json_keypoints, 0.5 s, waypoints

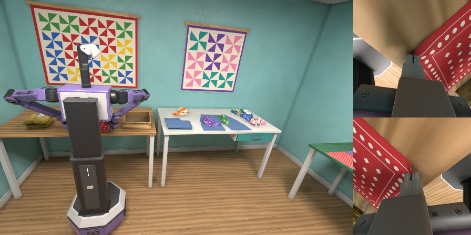R 309 -104 19, 33 33 -88, -63 -62 -47, 3. L 308 223 22, 33 -33 -89, 63 -62 46, 1. Base. Camera -1310 -385 881, 89 -21 -39, -19 -98 9
{"right": {"points": [269.2, -143.7, 125.0, 316.5, -97.3, 24.4, 302.2, -111.3, 13.7]}, "left": {"points": [268.3, 262.4, 128.4, 314.3, 216.3, 27.0, 300.8, 229.6, 17.1]}, "base": [0.0, 0.0, 0.000]}

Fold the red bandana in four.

{"right": {"points": [310.0, -139.7, 176.3, 343.4, -97.6, 68.3, 324.1, -111.6, 59.8]}, "left": {"points": [311.0, 258.6, 176.8, 342.5, 216.9, 68.3, 326.2, 228.7, 61.1]}, "base": [0.2, 0.0, 0.000]}
